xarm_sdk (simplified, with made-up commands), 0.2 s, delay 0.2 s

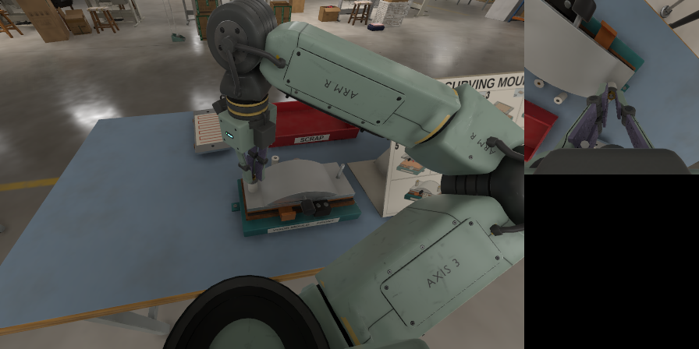R 520 -42 973, 0 0 -100, -59 81 0, 11. Base. Head -10 48. Camera 234 -14 1285, 66 -12 -74, -17 -98 0
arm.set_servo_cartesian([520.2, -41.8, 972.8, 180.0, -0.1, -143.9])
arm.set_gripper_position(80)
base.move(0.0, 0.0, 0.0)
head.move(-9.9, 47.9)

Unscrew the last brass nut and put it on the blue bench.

arm.set_servo_cartesian([520.4, -40.8, 972.8, 180.2, 0.3, -89.9])
arm.set_gripper_position(45)
base.move(0.0, 0.1, 0.0)
